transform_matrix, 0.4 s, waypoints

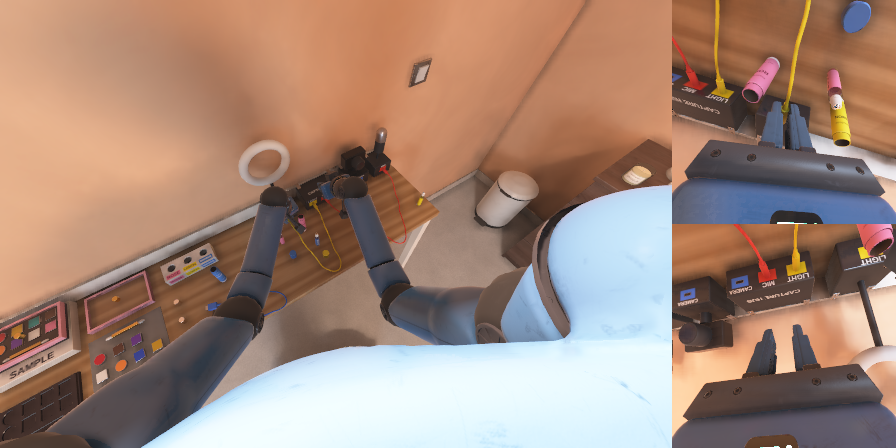R 682 -165 966, 74 17 -65, -23 97 0, 26. L 636 -10 887, 34 -8 -94, -25 95 -17, 11. Base. Camera 96 -21 1656, 51 -16 -85, -30 -95 0
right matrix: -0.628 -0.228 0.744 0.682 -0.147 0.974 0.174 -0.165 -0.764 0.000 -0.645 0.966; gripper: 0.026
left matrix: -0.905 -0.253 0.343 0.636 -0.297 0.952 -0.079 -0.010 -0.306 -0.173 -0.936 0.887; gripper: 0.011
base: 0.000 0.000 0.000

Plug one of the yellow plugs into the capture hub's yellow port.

left matrix: -0.904 -0.253 0.344 0.642 -0.297 0.952 -0.080 -0.008 -0.307 -0.175 -0.935 0.852; gripper: 0.000
